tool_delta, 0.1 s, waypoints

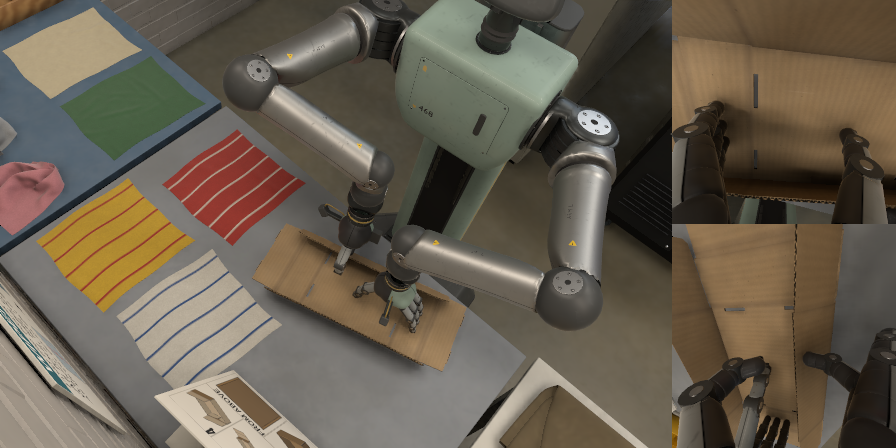R 120 1151 575, -11 97 -23, 42 26 87, 39, tips 0 -29 129, 23 101 131, 0 28 135, -23 102 130. L 219 1185 476, 0 100 -1, -91 1 41, 126, tips 0 76 144, 23 -74 147, 0 -74 147, -23 -74 147. Base. Camera 1202, 7 86 50, 100 -8 0

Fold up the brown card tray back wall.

R500532491499500500501t500500500i500503497m500501500r500501499 L499498512499500500491t500492504i500502500m500504501r500514504 B500500500
